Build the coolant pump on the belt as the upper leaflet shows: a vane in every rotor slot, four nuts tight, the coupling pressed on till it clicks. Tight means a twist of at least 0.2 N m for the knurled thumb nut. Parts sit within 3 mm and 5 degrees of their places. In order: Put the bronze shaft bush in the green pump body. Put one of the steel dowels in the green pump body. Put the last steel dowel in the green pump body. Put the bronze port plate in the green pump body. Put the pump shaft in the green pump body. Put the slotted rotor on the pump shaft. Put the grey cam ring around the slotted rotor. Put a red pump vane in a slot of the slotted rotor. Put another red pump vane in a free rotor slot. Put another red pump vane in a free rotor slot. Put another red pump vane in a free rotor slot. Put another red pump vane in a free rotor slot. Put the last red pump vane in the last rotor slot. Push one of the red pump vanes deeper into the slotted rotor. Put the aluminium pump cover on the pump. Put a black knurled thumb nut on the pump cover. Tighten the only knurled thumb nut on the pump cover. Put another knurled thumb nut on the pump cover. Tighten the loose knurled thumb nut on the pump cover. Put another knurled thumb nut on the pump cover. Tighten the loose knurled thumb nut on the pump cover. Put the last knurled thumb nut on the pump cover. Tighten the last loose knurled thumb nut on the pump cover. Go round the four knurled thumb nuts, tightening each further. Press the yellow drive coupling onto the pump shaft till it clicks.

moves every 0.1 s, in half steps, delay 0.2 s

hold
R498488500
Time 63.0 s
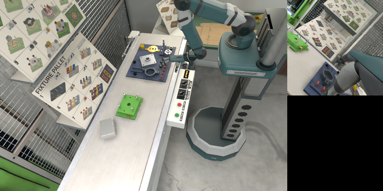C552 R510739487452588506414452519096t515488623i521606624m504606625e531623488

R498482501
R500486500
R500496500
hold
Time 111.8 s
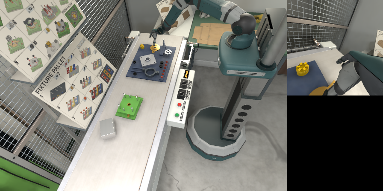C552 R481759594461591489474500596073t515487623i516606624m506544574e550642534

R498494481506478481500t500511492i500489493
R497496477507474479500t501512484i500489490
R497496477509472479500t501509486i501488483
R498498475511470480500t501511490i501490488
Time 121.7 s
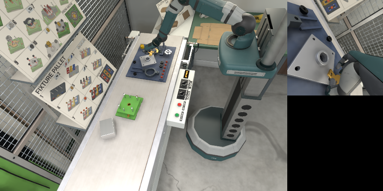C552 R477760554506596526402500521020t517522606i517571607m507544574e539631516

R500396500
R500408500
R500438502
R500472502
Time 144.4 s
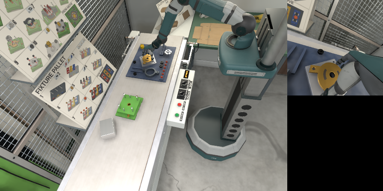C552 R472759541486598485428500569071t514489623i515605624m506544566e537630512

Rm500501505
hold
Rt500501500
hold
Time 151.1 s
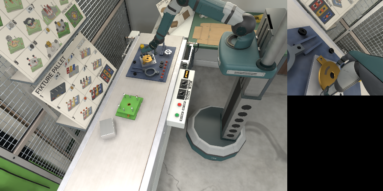C552 R471760541502600507407500537056t515497626i515592626m507544565e536630510

R503500505479532510500
R503500505481532512500
R505500505481532512500
R505500505482532514500
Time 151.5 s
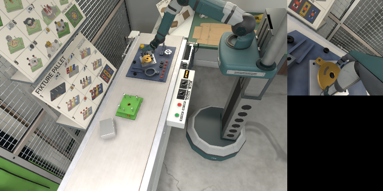C552 R471760541495600493418500557056t515497626i515592626m507544563e536630512

R505500503482530516500
R504500501484530517500
R504502501483530519500
R506502501483530521500
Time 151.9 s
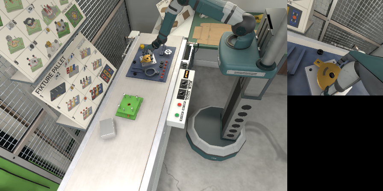C552 R472760541481597483433500574056t515497626i515592626m507544563e537630513

R506502501485528521500
R506502501484526523500
R506502499486526525500
R506502499486526525500
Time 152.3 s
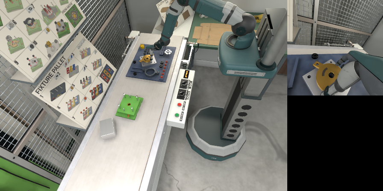C552 R472760541462590478449500586056t515497626i515592626m507544563e537632514

R506502499488522526500
R504502499491516522500
R502502500495510513500
R500500500498502501500
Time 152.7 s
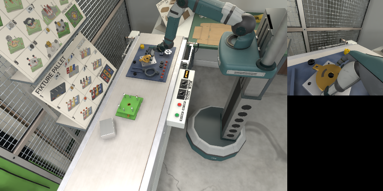C552 R472760541444580478463500593055t515497626i515591626m507544563e536636515

R498498500502494492500
R498498500506488485500
R496498499508484481500
R496498499509484479500
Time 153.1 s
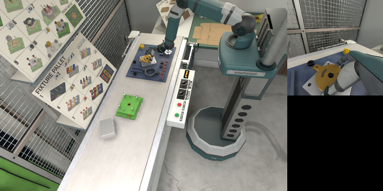C552 R472760541447582478461500592056t515497625i515591626m507544563e536635515

R496498499508484481500
R496498499507486487500
R496498499504490491500
hold
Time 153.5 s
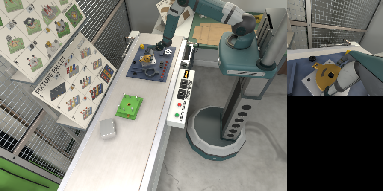C552 R472760541460589478451500587056t515497626i515591626m507544563e537632514

hold
R499484496
R497470493
R495462486500498500500
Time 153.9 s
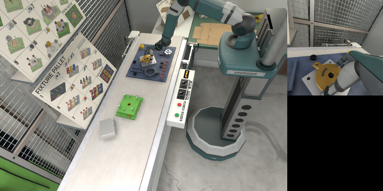C552 R472759541462590478449500586056t515497625i514591626m507544563e537631514

R495460478500496500500
R490454465500492500500
R483448449500490500500
R479440431500486500500
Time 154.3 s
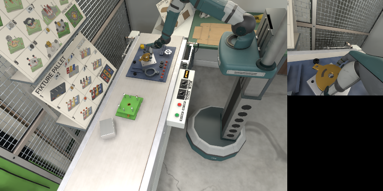C552 R471751537463590477447500585055t515497625i514591626m507544563e538624510

R476436418500484500500
R472440407500482500500
R469450402500480500500
R468462398500480500500
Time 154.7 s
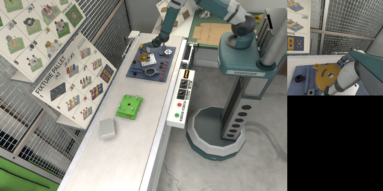C552 R466739521466590473438500578055t515497626i514591626m507544563e540614501

R468474392498480500500
R466486389498478500500
R466494389500478500500
R468498390500478500500
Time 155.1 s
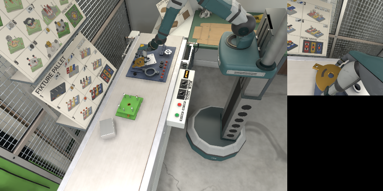C552 R461734503470590469429500570055t515497626i514591626m507544563e540610493

R468498390500480502500
R466496389500480502500
R467498387498480500500
R469498388498480500500
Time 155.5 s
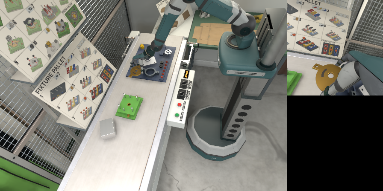C552 R454734481475590465419500558055t515497625i514591626m507544563e537611482

R468498390500480500500
R468496390500480502500
R470498392500482502500
R470502392498482501500t502521502m500501500
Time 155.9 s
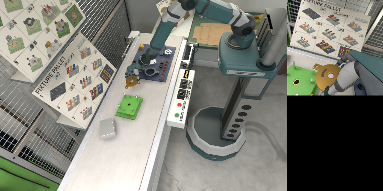C552 R447734455481590461410500544055t515497625i514591626m507544563e534615469

R471510395500484500500
R477538415500488500500
R485564441500492500500
R493574470500496502500
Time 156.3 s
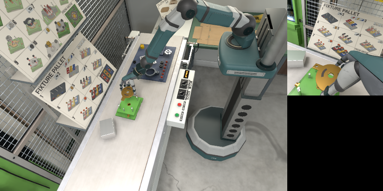C552 R441736436485590459406500534056t515497626i514591626m507545563e532620462

R498560491
R502534500
R501510502
hold
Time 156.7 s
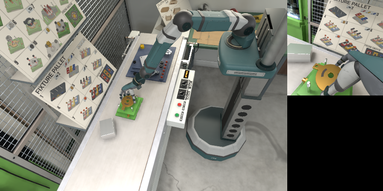C552 R440749431486590459405500531056t515497626i514591626m507545563e528633457

hold
R500504508498502500500
R499510512498504500500
R500512510498504501500
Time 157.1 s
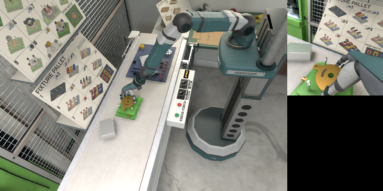C552 R440750431486590458405500532056t515497626i514591626m507545563e527634457

R499508504
R500506500
R500504500
R502502500
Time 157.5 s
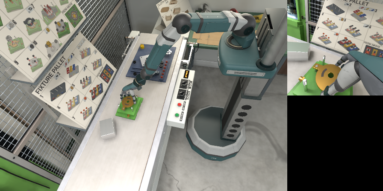C552 R439753432485589458406500534056t515497626i514591626m507545563e527636458

hold
hold
hold
R500498500
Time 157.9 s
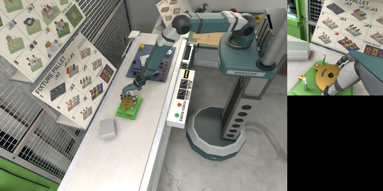C552 R439753432485589458406500534056t515497626i514591626m507545563e527637458

R500500500t500520502
R500506500
R500510500
R502512500
R502510500
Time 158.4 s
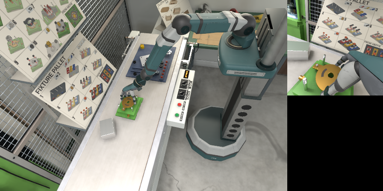C552 R439755432485589458406500534056t515497625i514591626m507545563e526638458

R502510500
R500508500
hold
hold
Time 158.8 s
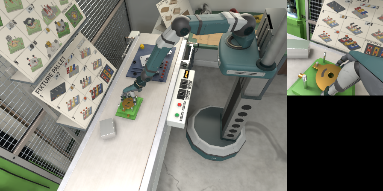C552 R439757432485589458406500534056t515497625i514591626m507545563e526640458

R500500500t501515502i502483501
Rt500505501i500494501
Rt500499500i500501500
Rt500497500i500503500
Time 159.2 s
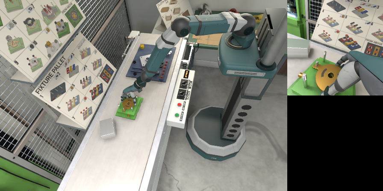C552 R439758432485589458406500534056t515497625i515591626m507545563e526640458

Rt500497499i499505500
Rt501495499i500511499m500499505
Rm500499506
Rt500498500m500500506
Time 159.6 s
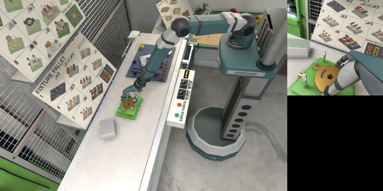C552 R439757432484589458406500534061t515494625i515595626m507545563e526640458

Rm500500506
Rm500500505
Rm500499504
hold
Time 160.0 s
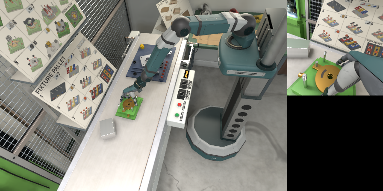C552 R439758432485589458406500534068t515490624i515603625m507544571e526640458

Rt500499500
Rt500499500m500500501
hold
hold
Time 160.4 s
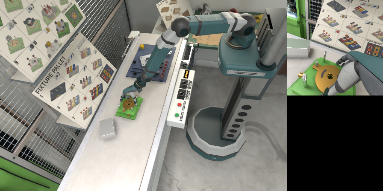C552 R439758432485589458406500534067t515491624i515603624m507543574e526640458

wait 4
R502498500
R502490500
R500478500
R500466500
R500456500500500498500
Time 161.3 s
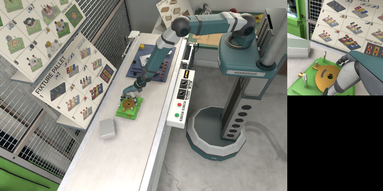C552 R439757432484589458406500534068t515490624i515603624m506543574e526640458

R500434500
R500416500
R500412500
R500426500
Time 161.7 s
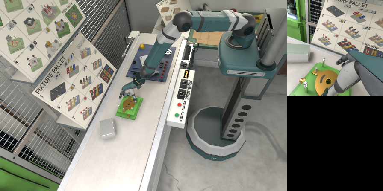C552 R439747432485589458406500534068t515490624i515603624m506543574e528632458

R500456500
hold
hold
R500500498
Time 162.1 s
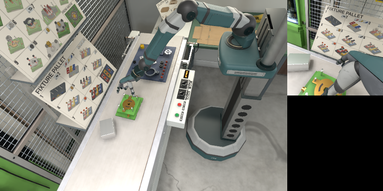C552 R439732432485589458406500534068t515490624i515603624m506543574e532621459

hold
hold
R510500521502502500500t500513501i500485501
R522500546504504499500
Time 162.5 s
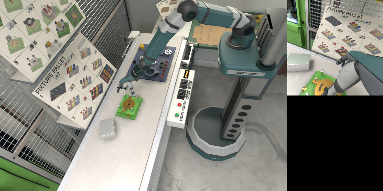C552 R439732432485589458406500534068t515490624i515603624m506543574e532621459

R535500572507504497500t500512500i500487500
R541502588507506497500t500508499i500490499
R545502597509508496500t500510500i500489500
R547502599509508496500t500512500i500487500
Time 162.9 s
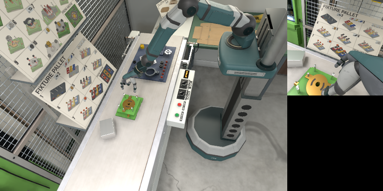C552 R446733445485591462407500537045t515505625i515586625m506543574e534616464

R548502602509508496500t500511500i500488500
R548502602509508496500t500510500i500488500
R548502602509510496500t500509500i500495500
R546502601508510494500t500509500i500495500
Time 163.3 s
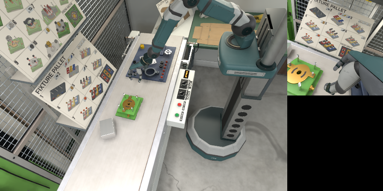C552 R456733466485594468409500542024t515518625i515571625m507543574e537610474

R546504603508510494500t500501499i500496499
R548502604510510494500t501507498i502488498m500500498
R548502604509510496500t500502500i500498500m499500500
R548502602509510496500t501510498i501493498m500500498
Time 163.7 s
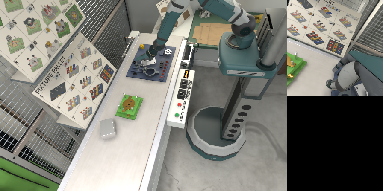C552 R465734487486596475413500549014t515524624i515564625m507543574e540606483

R548504604508512494500t500501501i499505501m500500501
R548504604508512494500t500504499i500497499m500501500
R548502604508512494500t499496501i499505501m500500501
R550502604510512494500t499498501
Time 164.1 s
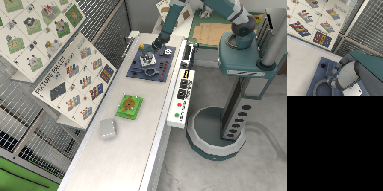C552 R474734505488597480416500555007t516530624i516561624m506543573e543605491

R550502604510512494500i499504501
R548502604508512494500
R548502604508512494500
R548502604508510494500
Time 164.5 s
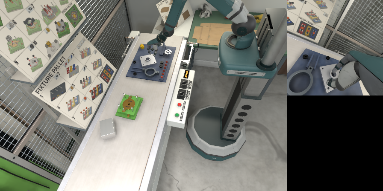C552 R485735528490599487422500562011t515528625i515565625m506543574e548604503

R550502604508510494500
R550502604508510494500
R550502604508510494500
R550502602508510494500
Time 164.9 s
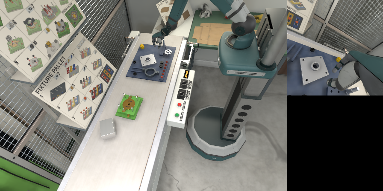C552 R494735549494600493427500568011t515528625i515565625m506543574e553605513

R550502602508510494500
R547502597508508494500
R540502583505506495500
R531502563505504495500
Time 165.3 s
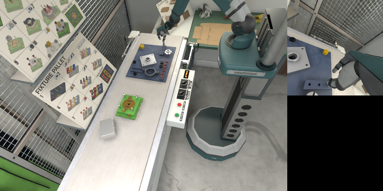C552 R503736567498600497431500572011t515528625i515565625m506543574e558606520

R519502535
R509500514
hold
hold
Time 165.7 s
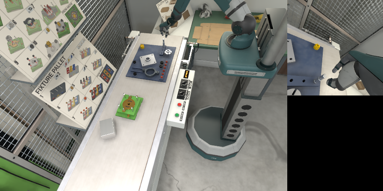C552 R508736578500600500432500574011t515528625i515565625m506543574e561608525

R492508492500498500500
R485520486500496500500
R487530487
R494534492
